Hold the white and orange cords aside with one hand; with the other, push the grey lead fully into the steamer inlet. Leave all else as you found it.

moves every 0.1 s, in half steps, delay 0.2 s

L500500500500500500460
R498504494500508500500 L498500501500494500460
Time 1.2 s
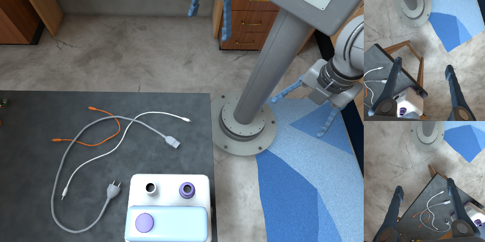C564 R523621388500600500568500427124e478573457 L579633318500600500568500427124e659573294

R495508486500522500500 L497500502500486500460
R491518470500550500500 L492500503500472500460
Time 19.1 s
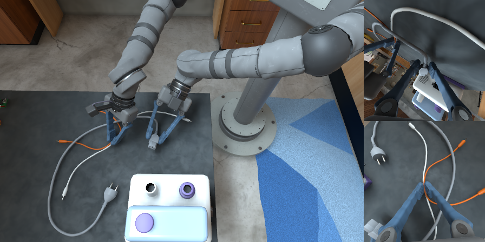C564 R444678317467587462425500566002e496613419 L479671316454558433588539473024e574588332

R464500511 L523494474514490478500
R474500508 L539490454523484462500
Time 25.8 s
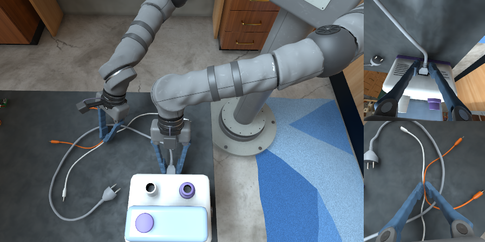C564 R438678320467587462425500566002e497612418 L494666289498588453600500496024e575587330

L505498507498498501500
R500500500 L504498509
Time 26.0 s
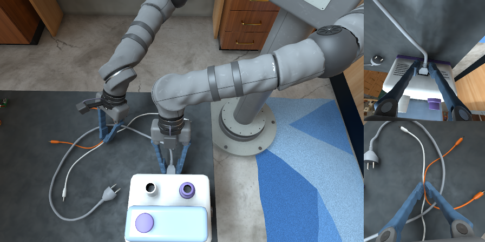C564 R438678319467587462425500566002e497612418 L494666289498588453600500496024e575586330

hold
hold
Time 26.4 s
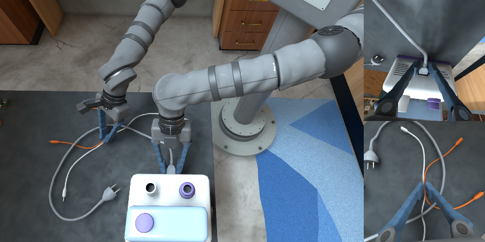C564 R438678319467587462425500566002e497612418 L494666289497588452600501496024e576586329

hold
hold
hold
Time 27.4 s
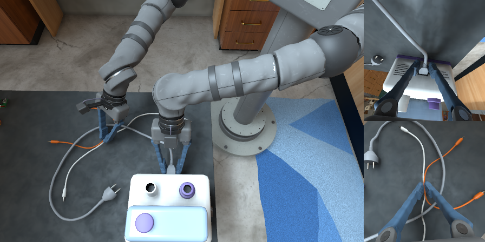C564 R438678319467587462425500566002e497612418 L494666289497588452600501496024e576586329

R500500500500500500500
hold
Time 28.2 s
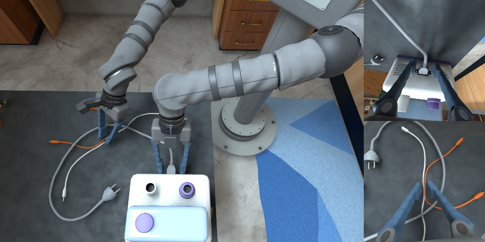C564 R438678319467587462424500565016e497612418 L494666290497588452600501496047e576586329

R516444520 L504448531500498500500
R518418526 L507424539
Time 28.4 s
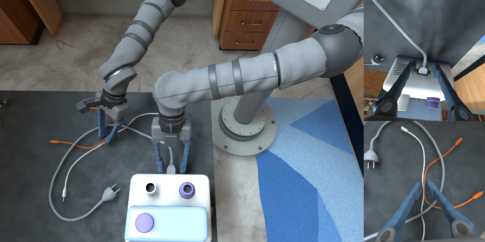C564 R438677320467587462424500566016e496612419 L494665291498588452600500496047e576585329

R517394532 L510404546
R514380534 L513390554
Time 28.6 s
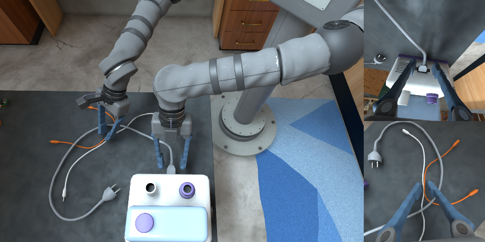C564 R439673321467586462424500566016e494611422 L495661293498588452600500497047e576583329

R512382531 L514394551
R511400526 L512408545
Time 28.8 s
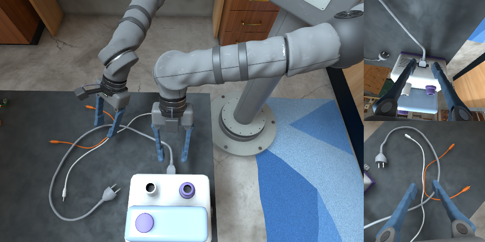C564 R440664324467586462424500566046e490608427 L495654297498588452600501497047e577577328

R508430519 L509438530
L505464518
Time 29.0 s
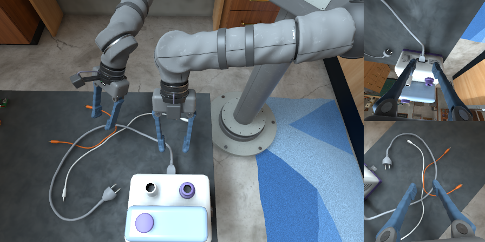C564 R441655326467586462424500566046e487604431 L497645301498588452600501497047e579570328

R501482504
hold
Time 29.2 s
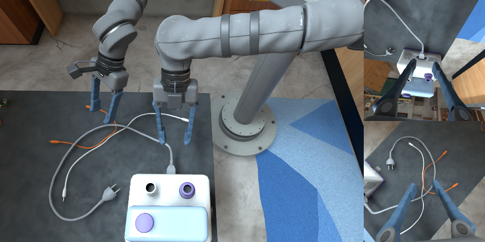C564 R442649328467586462424500565046e485600433 L497640303498588452600501497047e580565329

hold
hold
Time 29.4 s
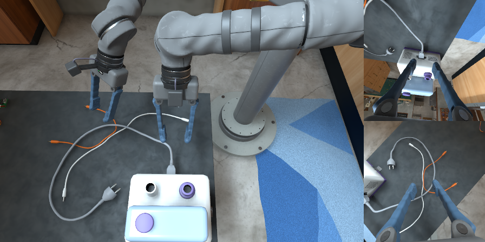C564 R442648328467586462424500565046e485599433 L498639304498588452600500497047e580564329

hold
hold
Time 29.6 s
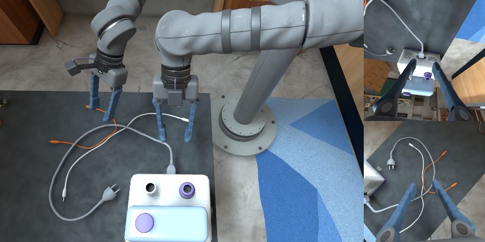C564 R442648328467587462424500565046e485599433 L498639304498588452600500497047e580564329

hold
hold
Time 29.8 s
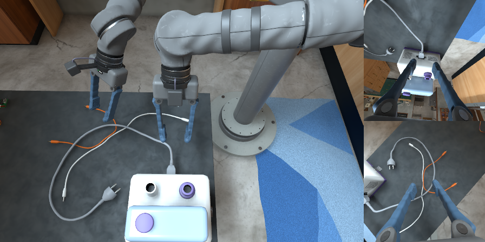C564 R442648328467587462424500565046e485599433 L498639304498588452600500497047e580564329

hold
hold
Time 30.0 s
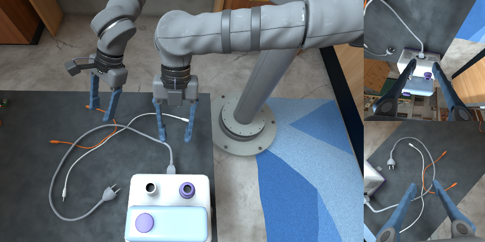C564 R442648328467587462424500565046e485599433 L497639304498588452600500497047e580564329

hold
hold
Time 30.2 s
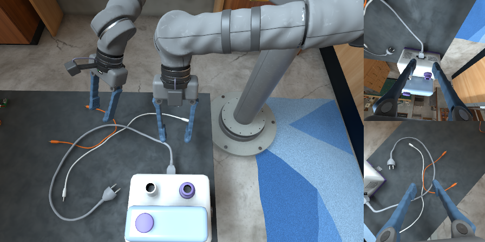C564 R442648328467587462424500565046e485599433 L497639304498588452600500497047e580564329

done
